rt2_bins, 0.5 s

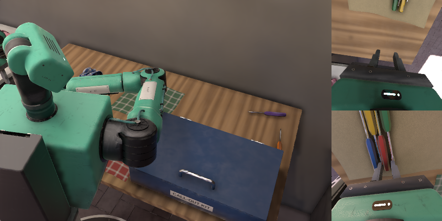R 402 150 23, 1 0 -100, 96 -27 1, 25. L 503 437 164, 0 0 -100, -96 27 0, 40. Base. Camera -495 -418 1041, 71 11 -69, 16 -99 1

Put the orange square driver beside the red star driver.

0 128 128 140 128 128 128 198 128 128 128 128 128 128 163 128 128 128
